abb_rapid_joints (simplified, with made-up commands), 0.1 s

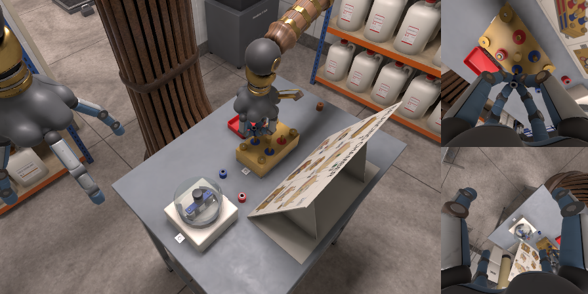R joints 107 106 -84 117 107 -88 -73, 413 -628 372, 0 0 -100, 10 99 0, 195, tips 0 -110 179, 109 0 179, 0 109 179, -109 0 179. L joints 2 92 -107 96 -84 77 90, 516 -161 127, -10 8 -99, 99 -5 -10, 17, tips 0 17 178, 19 1 179, 0 -19 178, -17 1 179. Torso joints 404. Base. Camera 868 -687 816, -43 46 -78, 76 65 -5
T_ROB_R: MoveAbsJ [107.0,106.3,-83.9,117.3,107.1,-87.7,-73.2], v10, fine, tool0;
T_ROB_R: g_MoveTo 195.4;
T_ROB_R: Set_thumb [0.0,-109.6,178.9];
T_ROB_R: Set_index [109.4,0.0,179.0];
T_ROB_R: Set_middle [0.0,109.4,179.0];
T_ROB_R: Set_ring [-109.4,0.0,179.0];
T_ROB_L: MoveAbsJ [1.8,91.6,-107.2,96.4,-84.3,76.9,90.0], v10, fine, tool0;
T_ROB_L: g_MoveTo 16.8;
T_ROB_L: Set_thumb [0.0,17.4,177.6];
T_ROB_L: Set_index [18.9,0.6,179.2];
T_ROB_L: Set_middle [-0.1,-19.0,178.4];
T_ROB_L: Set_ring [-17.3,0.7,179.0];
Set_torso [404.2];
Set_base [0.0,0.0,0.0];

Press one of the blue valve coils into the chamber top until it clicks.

T_ROB_R: MoveAbsJ [107.0,106.3,-83.9,117.3,107.1,-87.7,-73.3], v10, fine, tool0;
T_ROB_L: MoveAbsJ [1.6,91.6,-107.7,95.0,-83.8,76.9,97.4], v80, fine, tool0;
T_ROB_L: g_MoveTo 2.4;
T_ROB_L: Set_thumb [0.0,0.0,167.2];
T_ROB_L: Set_index [-11.6,-0.8,159.5];
T_ROB_L: Set_middle [0.5,8.8,160.4];
T_ROB_L: Set_ring [12.6,-1.4,159.5];
